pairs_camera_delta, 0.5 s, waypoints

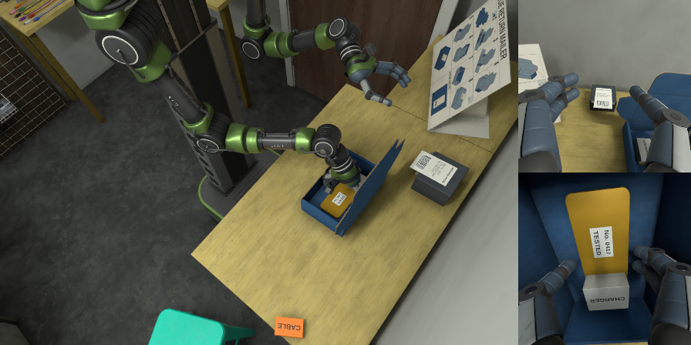R 269 60 1162, 14 49 86, -75 -52 42, 79, tips 0 -49 145, 12 47 146, -12 47 147. L 374 -224 997, 77 61 -20, -64 70 -31, 70, tips 0 44 146, 12 -43 147, -12 -43 147. Base. Camera 1913, -14 -50 -86

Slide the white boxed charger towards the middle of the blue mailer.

R: position x=+17 y=-23 z=+0 grip=+1 thumb thumb_x=+0 thumb_y=+0 thumb_z=+0 index index_x=+0 index_y=+2 index_z=+0 middle middle_x=+0 middle_y=+1 middle_z=+0 | L: position x=+0 y=+0 z=+0 grip=+1 thumb thumb_x=+0 thumb_y=+0 thumb_z=+0 index index_x=+0 index_y=+0 index_z=+0 middle middle_x=+0 middle_y=+0 middle_z=+0 | base forward=+0 left=+0 turn_left=+0.0
